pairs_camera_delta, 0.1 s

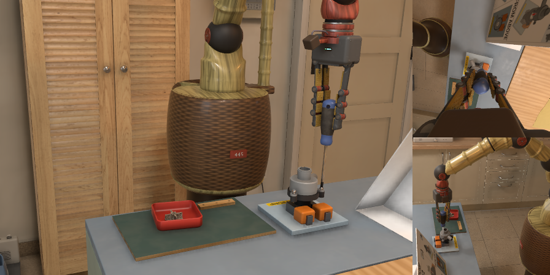R 270 -42 990, -2 96 27, 62 22 -75, 31. Base. Camera 445, 2 -97 -26

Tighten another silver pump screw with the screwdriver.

position x=+0 y=+4 z=+1 rotation rx=-0.2 ry=+10.6 rz=+2.9 grip=-10 | base forward=+0 left=+0 turn_left=+0.0
